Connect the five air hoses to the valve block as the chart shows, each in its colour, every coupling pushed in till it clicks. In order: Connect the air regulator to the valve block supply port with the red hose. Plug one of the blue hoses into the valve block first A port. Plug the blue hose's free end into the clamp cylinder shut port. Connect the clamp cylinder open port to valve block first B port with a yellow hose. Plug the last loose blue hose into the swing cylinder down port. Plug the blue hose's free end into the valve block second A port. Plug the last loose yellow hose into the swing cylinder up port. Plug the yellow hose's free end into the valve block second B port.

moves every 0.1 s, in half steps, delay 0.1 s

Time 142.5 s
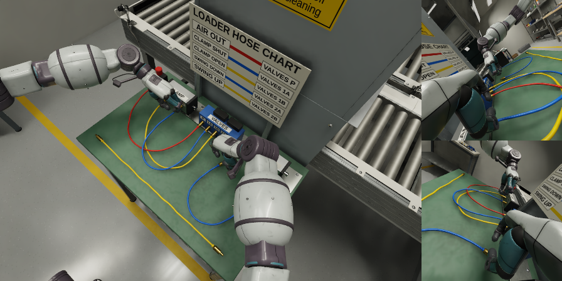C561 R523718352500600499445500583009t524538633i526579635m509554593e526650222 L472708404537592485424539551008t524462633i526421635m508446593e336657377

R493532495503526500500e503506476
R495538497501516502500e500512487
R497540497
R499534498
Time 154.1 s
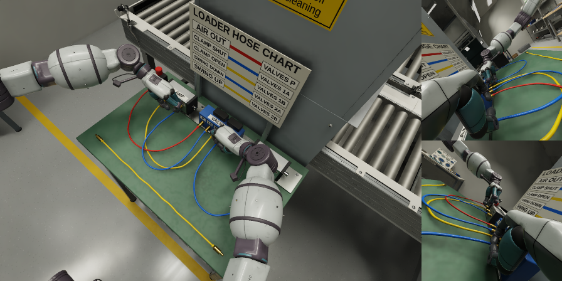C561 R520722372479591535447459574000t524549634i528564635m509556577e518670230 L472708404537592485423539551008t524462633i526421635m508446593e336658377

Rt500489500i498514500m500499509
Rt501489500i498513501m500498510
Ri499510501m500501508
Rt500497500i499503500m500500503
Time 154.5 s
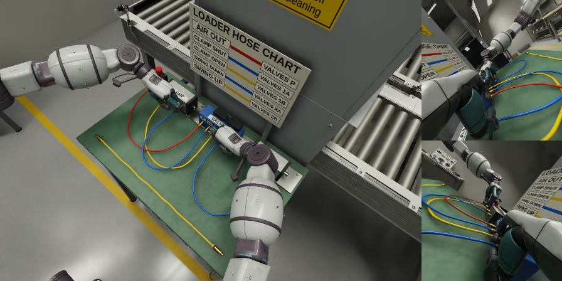C561 R520722372480591535447459574005t524540633i526576635m509554587e518670230 L472708404537592485423539551008t524462633i526421635m508446593e336658377

Rm500501503
Ri500499500m499501503
Ri500499500
Rm500502502
Rm500501501
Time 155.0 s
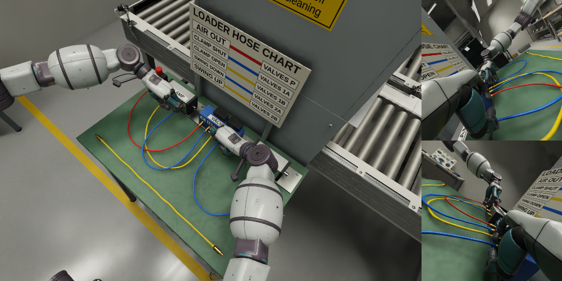C561 R520722372479591535447459574009t524537633i526579635m508554594e518670230 L472708404537592485423539551008t524462633i526421635m508446593e336658377

Rm500501500
R500496500 L496500498500498500500
R504480492 L475498492500488503500
R504456481 L453494485498480507500
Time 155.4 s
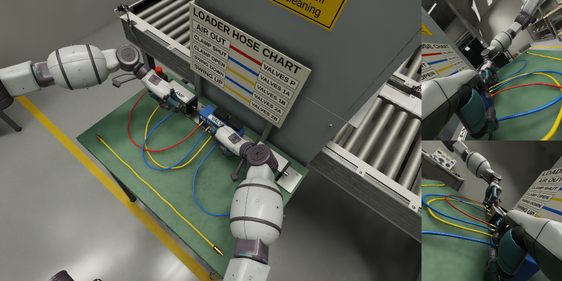C561 R520721372479591535447459574010t524537633i526579635m508555594e518670230 L472708404537592485423539550008t524462633i526421635m508446593e336658377

R500432466497504500500m500499499 L438490479496474508500e405470502
R496424451496508501500 L438488476496470508500e402460499
R496440430494520502500 L441490479496468508500e411458497
R497466413490530503500e538450384 L448492481496470508500e422458495
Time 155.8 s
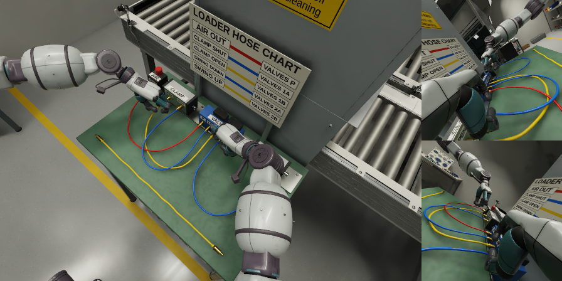C561 R520709366481592534449461576009t524537633i526579635m508554593e523663221 L460707401534594491413535534008t524462633i526421635m508446593e317651378

R499484409488534502500e532444386 L450494482496470508500
R500490416488534502500e523444397 L453492482496468508500
R498494423487534503500 L453494485496468511500
R499492428487534503500 L453494485496470511500
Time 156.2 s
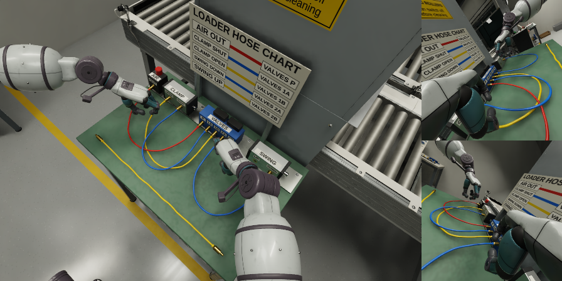C561 R520703345489595530473468591009t524537633i526579635m508554593e530652196 L447705396529596496405529508008t524462633i526421635m508446593e301641376

R500492429488534502500 L456494485495470510500
R500494429488534502500 L457496484495470510500
R500494432487536503500 L457496484496468511500
R500494435487536503500 L456496485498468510500
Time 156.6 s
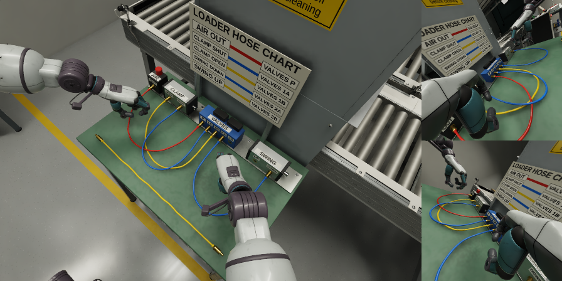C561 R520701329494597524498475597009t524537633i526579635m508554593e531642180 L437704393522597499404522485008t524462633i526421635m508446593e292633374

R500498435488536502500 L456498485498468510500
R500500435487534500500 L457500486496468511500e471494488
R501500433487534500500 L457502486496468511500e475492489
R503502432486536502500 L456502485496470511500
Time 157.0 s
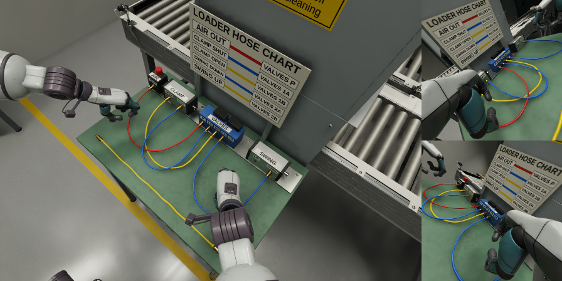C561 R520701314498599517524484596009t524537633i526579635m508554593e529639168 L427704390515599501409515462008t524462633i526421635m508446593e284631371

R500510429486536502500 L452504483496470511500
R499510428487534500500 L452504483498468510500
R501518423486534502500 L449508483498468510500
R502522419486534502500e489488462 L446510483496470511500
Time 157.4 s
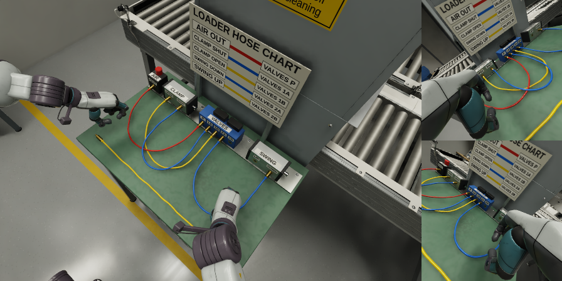C561 R520702300500600510546491589009t524537633i526579635m508554593e527638158 L418705387509600502418508443008t524462633i526421635m508446593e278631368

R501526418488532502500 L442512481496470511500
R501528418488528502500 L439514481496472511500
R500528429491516502500 L445514481496482508500
R502524443 L455514483500492506500
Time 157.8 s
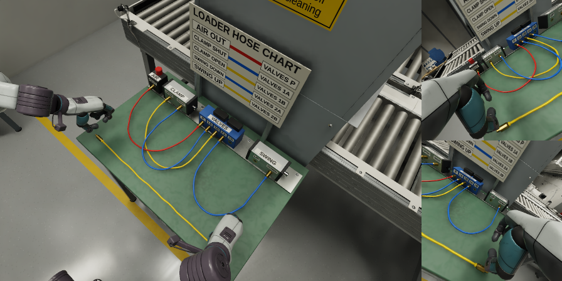C561 R520707282500600502565498576009t524537633i526579635m508554593e524636148 L405707383502600501432502426008t524462633i526421635m508446593e272631365

R500518460 L467512489
R501512473 L476508494
R500506487 L487506498
hold
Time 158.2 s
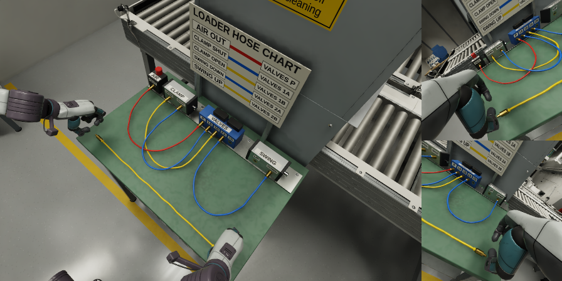C561 R521711273500600500567500574009t524537633i526579635m508554593e520635140 L397709380500600501435501424008t524462633i526421635m508446593e266631361

hold
hold
hold
R489518512 L512520490500498500500
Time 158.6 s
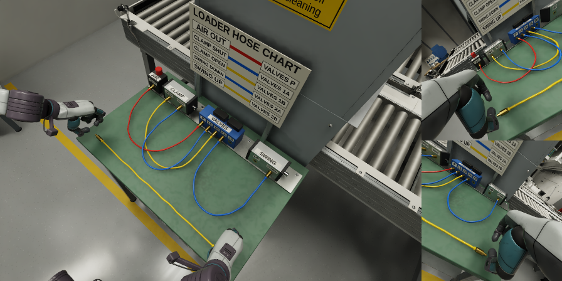C561 R520711272500600500567500574009t524537633i526579635m508554593e520635140 L397710380500600500435500424008t524462633i526421635m508446593e266631361

R480538522500502500500 L521540482
R477552525 L524556482498498501500e537516521
R482552523 L522556486e532512520
R489550512 L514550488
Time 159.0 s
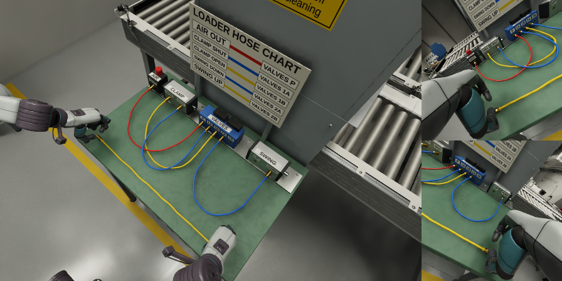C561 R516719277500600500567500574009t524537633i526579635m508554593e522639145 L401718377499600500436499423008t524462633i526421635m508446593e271634364

R494542505 L505544493
R496534501 L502534496
R497524500 L500524497
R500514500 L500514500
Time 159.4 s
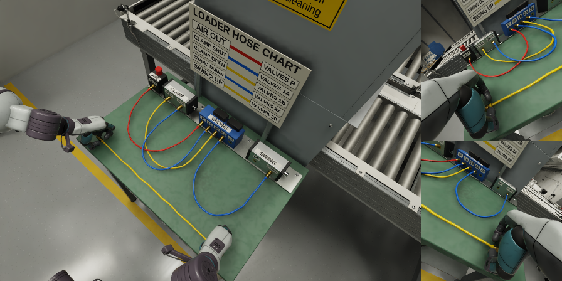C561 R515728278500600500567500574009t524537633i526579635m508554593e523643149 L402727376499600500436499423008t524462633i526421635m508446593e275637366

hold
hold
Rt500501500i500499501 L500504500500498500500t500499500i500501501
Rt500505500i500496501 Lt500496500i500504501
L499504498500500500500
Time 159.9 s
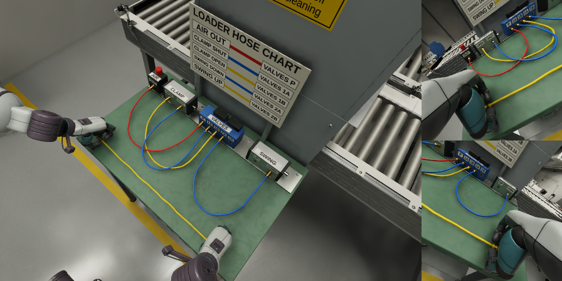C561 R515729278500600500567500574009t524537633i526578634m508554593e523644149 L402728376500600500437500423007t524462633i526422634m508446593e275638366

Ri500496501 Lt500496500i500504501
Rt500503500i500496501 Lt500497500i500504501
Ri500496501 Lt500497500i500504501
R499506498t500503500i500496501 Lt500497500i500504501
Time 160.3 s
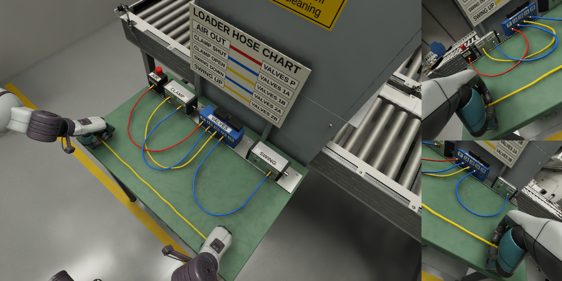C561 R515729278500600500567500574002t524542633i527574635m508554593e523644149 L402728376500600500437500423001t524458633i527426635m508446593e275638366

Rt500504500i500496501 Lt500496500i500504501
Rt500504500i500496501 Lt500500499i501504501
R500506497t500499500i500496501 Lt500500499i500501500
Rt501503498i501497499 Lt501492496i501507496m500500498
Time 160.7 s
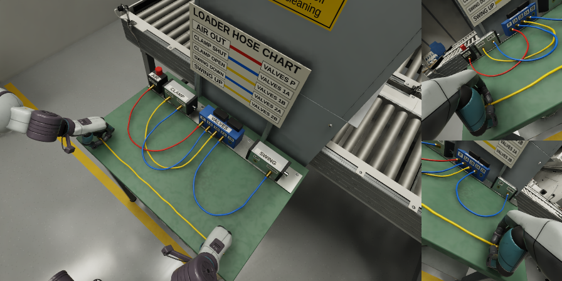C561 R515729278500600500567500574000t524545634i527570635m508554593e523644149 L402728376501600500437501423000t524455634i527431635m508446593e275638366

Rt502511494i502491495m500500497 Lt502484493i502512493m500501496
Rt502518490i503485491m500499496 Lt503480490i504517490
Rt502519490i503484491 Lm500500496
R500500500m501500496 L499498498t502484491m500500496
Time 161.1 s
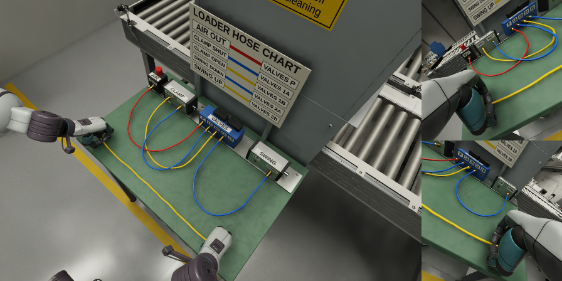C561 R515729278500600500567500574000t525548632i528566633m508554590e523644149 L402728376500600500437500423000t525451632i528435633m509446590e275638366

R500482500m501500496e503486500 L500480500t502486493i503512494m500500496
R501462502500498500500m500500496 L507458499500502500500t501489495i502509496m500500496
R502442509502486499500t503514492i503487493m500500496 L522442492502514496500t501493497i501506498m500500496
R500436516502472496500t502514493i502488494m500500496 L538436486502526493500m500500496
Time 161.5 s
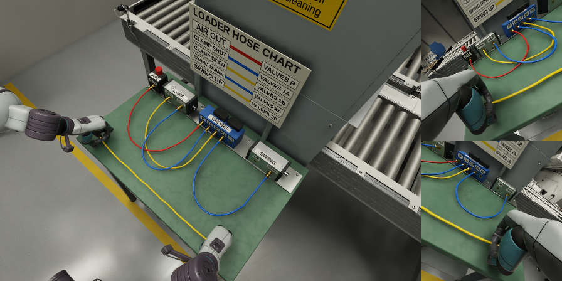C561 R515725278500600500567500574000t524550632i528565633m509553585e523642148 L403724376500600500436500423000t525450632i528435634m509446585e275637366

R502436521503466497500t502511495i502490496m500500496 L547438484502532490500m500500496
R504444523502464499500t502510495i502492496m500500497 L551444486504534489500t501491495i501508496m500499497e505478506
R508454528502464499500t502512494i501489494m500501498 L549456487504536489500t502489494i502509495e511482507
R512460532503464497500t502514492i500487492m500502498 L552464490504536489500t502488493i502511494m500498499
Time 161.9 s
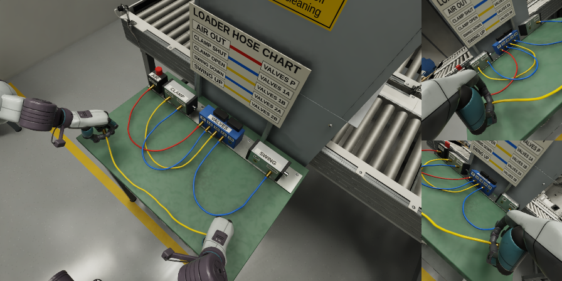C561 R516712282502600502548498588000t525550633i531565634m509554581e523637146 L412711372507600502421507439000t524451633i528435634m509446580e275633367

R513468537504464499500t503516491i502486491 L552474493501536489500t502486492i502513493
R514474538504464499500t503518490i503484490 L554476496502536487500t502484491i501514491
R517478538503464497500 L556480498502536487500t502482489i501516490
R517482538503466497500e512490529 L554486499502534487500
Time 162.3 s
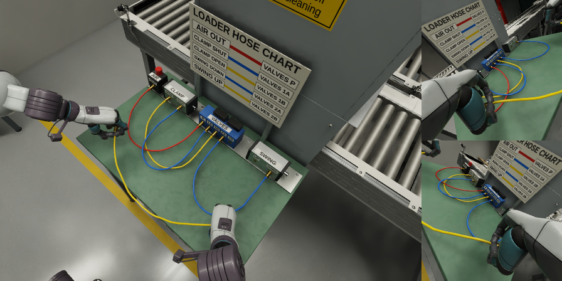C561 R518705290503600505522495597000t524550632i528564634m509556579e524635149 L424704371515599502408515463000t525450633i530436634m509444579e279631369

R518484540504466499500i503484490 L554488499502534487500
R518484540504464499500 L552490500502536490500
R518488540503464497500 L555492500502536490500e549482521
R516490541503464497500 L557492502502536487500
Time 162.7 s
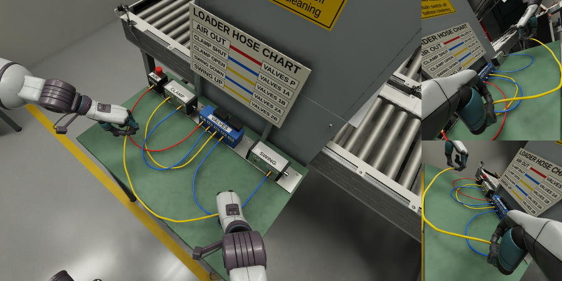C561 R522701297504600508499492600000t524550633i528565634m509556579e527634156 L435701370522598500404522485000t524450633i528436634m509444579e287630373

R519490541503464497500 L558492503502536487500
R521490543503464497500 L558494503504536489500
R520492546503464497500 L562492502504536489500
R522496547503464497500 L564492501502536487500
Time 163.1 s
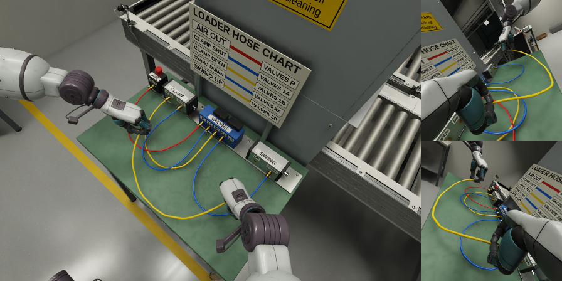C561 R526698308503599511469490595000t524550633i528565634m509556579e529636166 L449699370530595495406530516000t524450633i528436634m509444579e299629377

R524498550505464496500e510510570 L569492502502536487500
R525504552503464497500 L574494503504534489500
R529510556503464497500 L585496507502530490500
R533522561502468496500 L595500514502526493500e609538505
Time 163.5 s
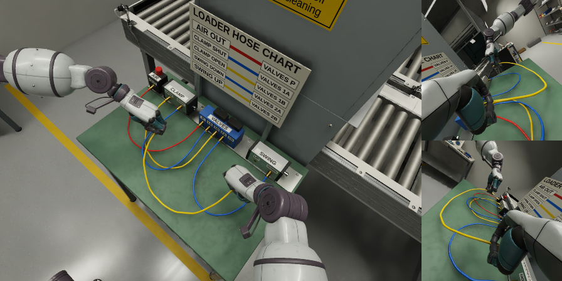C561 R531698317502599514447489584000t524550633i528565634m509556579e532639181 L462697370535593489415536538000t524450633i528436634m509444579e314641379

R540536569502480496500 L602508521502514496500e612524502
R544548570 L601516527e607520496
R539560561 L588528530502500499500e594522491
R533556551 L571534531e582522488
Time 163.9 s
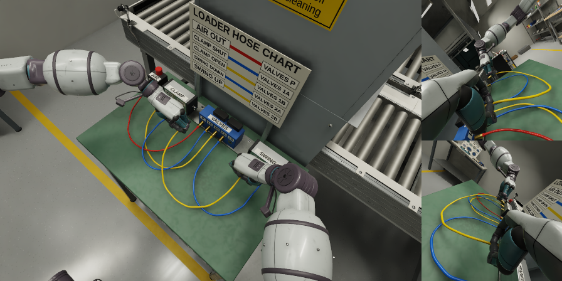C561 R540706333501599516432489572000t524550633i528565634m509556579e531645201 L486699374537592484423539551000t524450633i528436634m509444579e338648379

R523552536500500497500 L549542527
R517544523 L531542521
R512534514 L516534516
R506522508t503516491i503485491 L506522508
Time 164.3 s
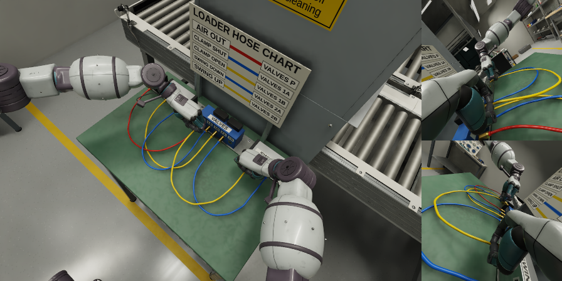C561 R545718341501599516431489572000t524550633i528565634m509556579e528651214 L498707380537592484424540551000t524450633i528436634m509444579e353654376

R503510503t503514492i503487492 L501510504t503483491i503514492
R500504500t502510495i502490495m500501499 Lt502487493i502511494m500500499
Rt502508496i501493497 Lt501491496i501507497m500500498
Lm500500499
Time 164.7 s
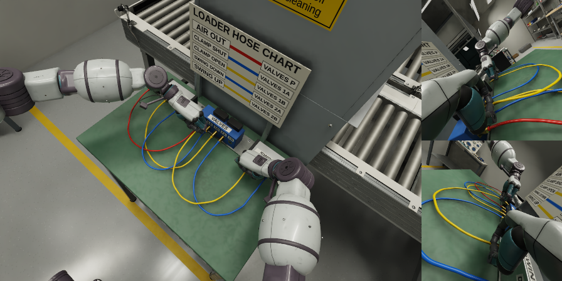C561 R546721342501599516431489572000t524550633i528565634m509556578e527652215 L499710381537592485423539551000t524450633i528436634m509444579e355656375

hold
Lm500500501
Rm500499501
hold
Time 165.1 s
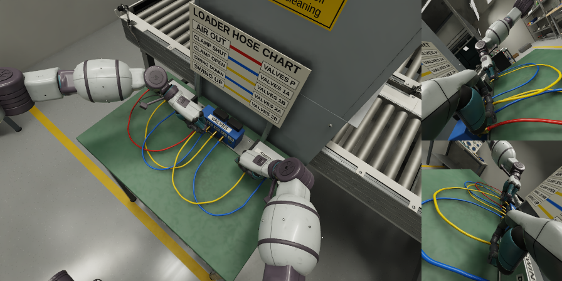C561 R546721342502599516432490572000t523550633i528565635m509556578e527652215 L499710381537592485423539551000t524451634i528436635m509444578e354656376

hold
hold
hold
hold
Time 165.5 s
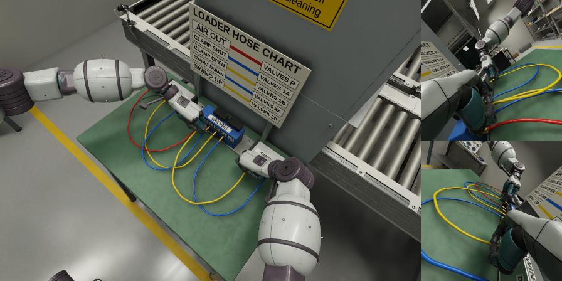C561 R546721342502599516432490572000t523550633i528565635m509556579e527652215 L499710381537592485423539551000t524451634i528436635m509444578e354656376

hold
hold
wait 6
Li502508496
hold
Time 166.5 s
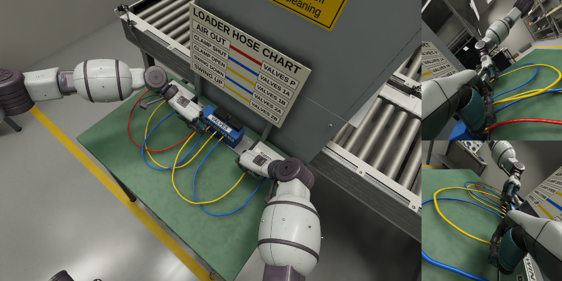C561 R546721342502599516432490572000t523550633i528565635m509556579e527652215 L499710381537592485423539551000t524451634i528436635m509444578e354656376

hold
Lt502488493i501511493
Lt501489494i500509494
R502502499
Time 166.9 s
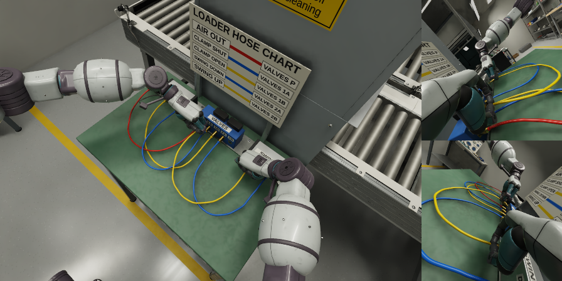C561 R546721342502599516432490572000t523550633i528565635m509556579e527652215 L499710381537592485423539551000t524451634i529435636m509444578e354656376

R506506498
R510508497 Lt502491495i502508496
R510506499 Lt501494497i501505497m500501502
R507504502 Lt501495497i501504498m500501504
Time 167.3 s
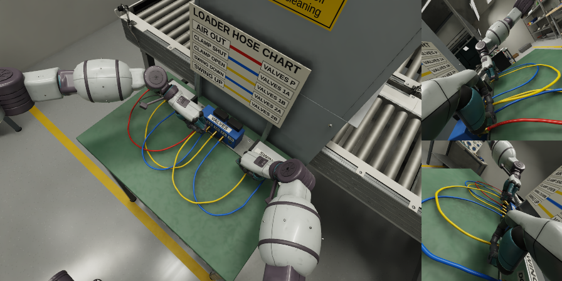C561 R548722342502599516431489572000t523550633i528565635m509556579e527653215 L499710381537592485423539551000t524451634i528435636m509444578e354656376

R504502502 Lm500501505
Lm500501505
hold
Lt501494497i501505497
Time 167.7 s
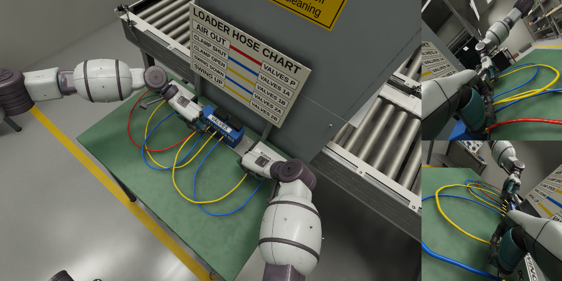C561 R549722342501599516431489572000t524550633i528565635m509556579e527653216 L499710381537592485423539551000t524452634i528435636m509446584e354656376

Lt501493497i501506497
Lt501492496m500500499
Li501507496m500499498
hold
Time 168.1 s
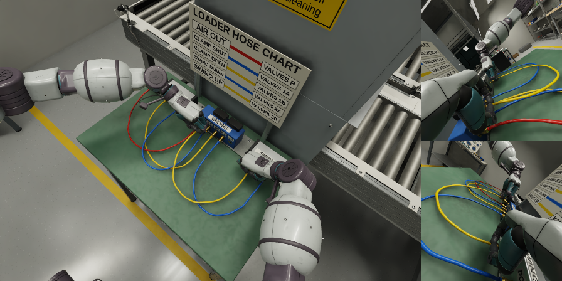C561 R549722342502599516432490572000t524550633i528565635m509556579e527653216 L499710381537592485423539551000t524452634i528435636m509446585e354656376

Lt501491495i501508495m500499498
R503498503e501494507 Lm500500498
R505498506e499494511 Lt502490495i502509495m500500497
R504498507e499498511 Li502509495
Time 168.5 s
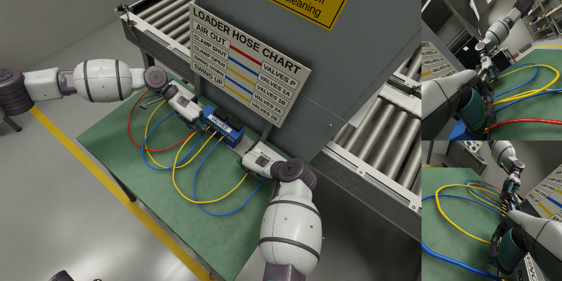C561 R549722342502599516431490572000t524550633i528565635m509556579e527653217 L499710381537592485423539551000t524451634i528435636m509445582e354656376

R504502505e499500508 Lm500500498
R505500506
R505498506i502492496
R502498506t502509495i502492495 Lm500499499
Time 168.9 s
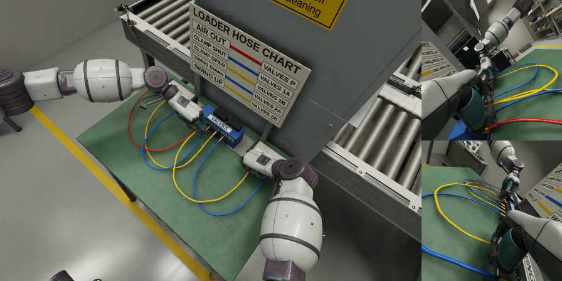C561 R550722344501599516431490572000t524550633i528565635m509556579e527653219 L499710381537592485423539551000t524451634i528435636m509445580e354656376

R505500506t502511494i502490494
R504500505t502513493i501488493
Rt502515492i502486492
Rt503517490i502485490
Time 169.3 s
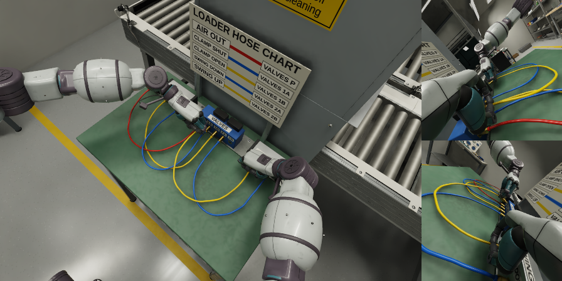C561 R550722344502599516432490572000t525550633i530565635m509556579e526653219 L499710381537592485423539551000t524451634i528435636m509444579e354656375

Rt503519489i502483489
hold
R502498506
R502496514
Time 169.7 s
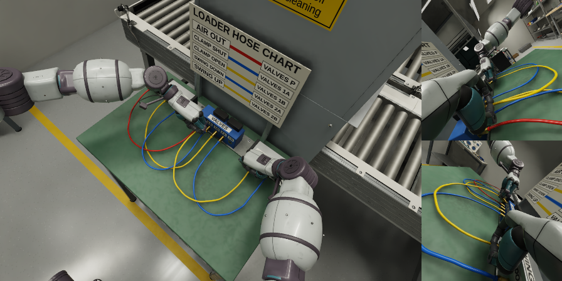C561 R550722344502599516431490572000t524550633i528564635m509556579e526653219 L499710381537592485423539551000t524451634i528435636m509444579e354656376

R504494520
R510494521
R514496520
R514498520
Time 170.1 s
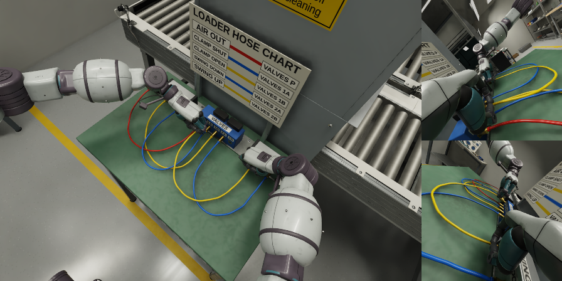C561 R551722346502599516431490572000t524550633i528564635m509556579e526653222 L499710381537592485423539551000t524451634i528435636m509444579e354656375

R513498518
Rt503519489
hold
hold
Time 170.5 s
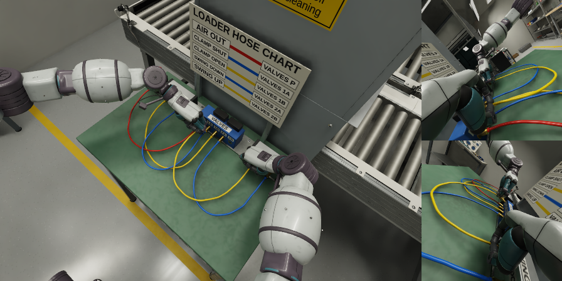C561 R551722347502599516431490572000t524550633i528564635m509556579e525653224 L498710381537592486423539551000t524451634i528435636m509444579e354656375

R508498509
R503498503
R501498502
R500498500
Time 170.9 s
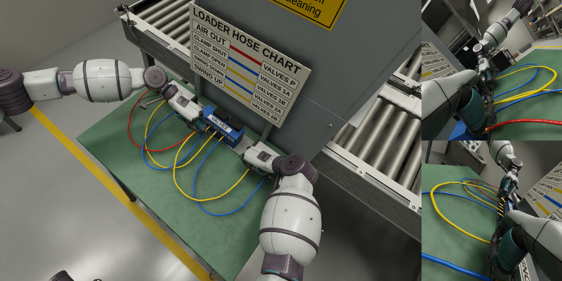C561 R551722347502599516432490572000t524550633i528564635m509556579e526653222 L499710381537592485423539551000t524451634i528435636m509444579e354656376

R499498498
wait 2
R499500498
hold
Rt503517490i503486490m500500501
R500500500t502506496i501497496m500499506
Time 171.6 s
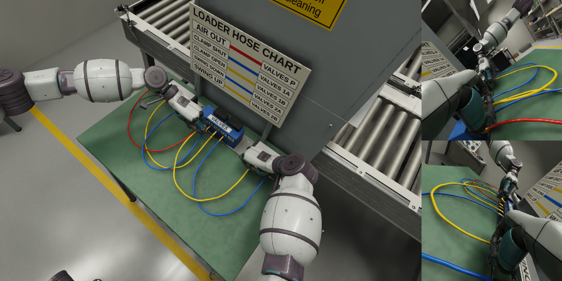C561 R551722346502599516432489572000t524550633i528564635m509556579e526653222 L499710381537592485423539551000t524451634i528435636m509444579e354656376

Rt501492501i499510500m500499511
Rt500487502i498514501m500501509
Rt501487502i498514501m500501508
Rt500493500i499508501m500500505
